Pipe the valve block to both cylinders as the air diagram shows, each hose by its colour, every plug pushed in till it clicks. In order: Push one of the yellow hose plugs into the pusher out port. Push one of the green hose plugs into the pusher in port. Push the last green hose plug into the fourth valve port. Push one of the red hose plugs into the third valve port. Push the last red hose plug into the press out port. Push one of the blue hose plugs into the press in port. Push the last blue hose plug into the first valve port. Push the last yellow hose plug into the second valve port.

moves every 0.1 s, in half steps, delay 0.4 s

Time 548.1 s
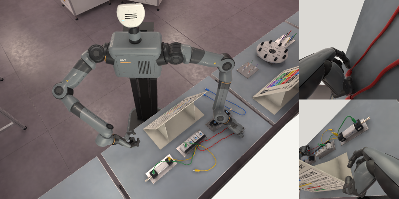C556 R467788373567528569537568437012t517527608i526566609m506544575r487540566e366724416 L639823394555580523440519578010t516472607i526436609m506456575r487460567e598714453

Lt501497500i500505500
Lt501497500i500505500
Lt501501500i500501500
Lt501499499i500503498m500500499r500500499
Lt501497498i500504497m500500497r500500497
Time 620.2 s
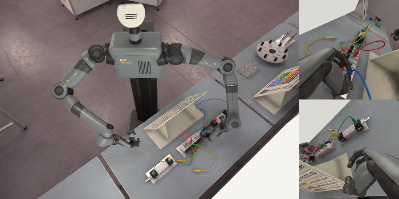C556 R467788373567528569537569437012t517527608i526566609m506544575r487540566e366724416 L570804384429557542530470591000t515465607i525445610m506455563r486457557e598713449

L506502496507500516500
L504508496507498512500
L502514496
L502520498
L504524498
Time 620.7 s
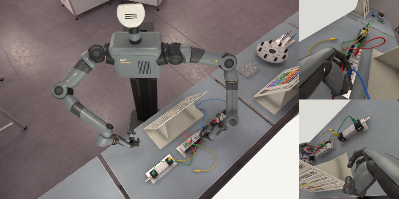C556 R467788373567528569537568437012t517527608i526566609m506544575r487540566e366724416 L570804384434564540528472592000t514465607i525445610m506455563r486457557e598710450

hold
L504516498
hold
hold
L502504500
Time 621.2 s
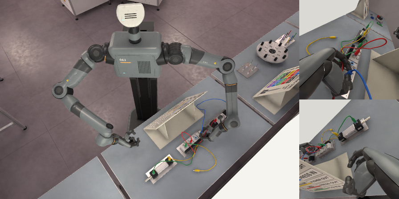C556 R466788374567528569537568437012t517527608i526566609m506544575r487540566e366724416 L570806384430558541529471591000t515465607i525445610m506455563r486457557e597715448

L500496500
L498496500
hold
hold
Lt505484493i499516489r500500499
L500496498
